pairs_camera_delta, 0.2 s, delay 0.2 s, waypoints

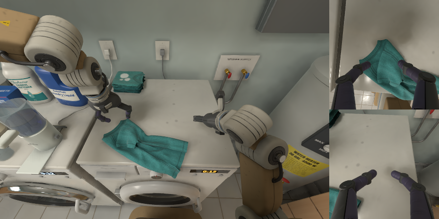R 160 32 509, -4 -1 100, 100 1 4, 30, tips 0 -24 146, 0 23 147. L -180 32 506, 4 50 87, 98 -20 7, 59, tips 0 38 146, 0 -37 147. Base. Head 3 46. Camera 478, 0 -69 -72

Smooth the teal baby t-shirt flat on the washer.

R: position x=-22 y=+15 z=-4 rotation rx=-1.6 ry=-1.4 rz=-2.2 grip=-1 thumb thumb_x=+0 thumb_y=+0 thumb_z=+0 index index_x=+0 index_y=+0 index_z=+0 | L: position x=-1 y=+2 z=+3 rotation rx=-2.6 ry=-4.8 rz=-5.8 grip=+1 thumb thumb_x=+0 thumb_y=+0 thumb_z=+0 index index_x=+0 index_y=+0 index_z=+0 | base forward=+0 left=-1 turn_left=+0.0 | head pan=-0.2 tilt=+0.0
